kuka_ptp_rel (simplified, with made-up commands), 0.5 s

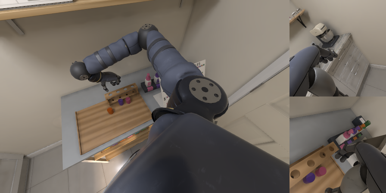R joints 93 40 -105 104 75 -112 157, 492 -263 249, 0 -1 -100, -6 -100 1, 68, tips 14 5 124, 24 88 125, 7 88 125, -10 40 66, -21 39 60. L joints 46 110 -46 141 44 -56 78, 429 419 391, 32 12 -94, -88 -32 -34, 96, tips 15 12 123, 21 -106 124, 4 -106 125, -13 -107 122, -28 -104 102. Torso joints 856. Base. Head -54 55. Camera 93 -59 706, 34 -46 -82, -81 -59 0

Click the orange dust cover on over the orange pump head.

R: PTP_REL {A1 -4.41, A2 -13.63, A3 -6.36, A4 -6.53, A5 -3.67, A6 8.64, A7 0.92}
R: GRIP(67.5)
L: PTP_REL {A1 -0.04, A2 -0.24, A3 0.00, A4 0.26, A5 -0.34, A6 -0.41, A7 0.25}
SET_torso({t1 1.4})
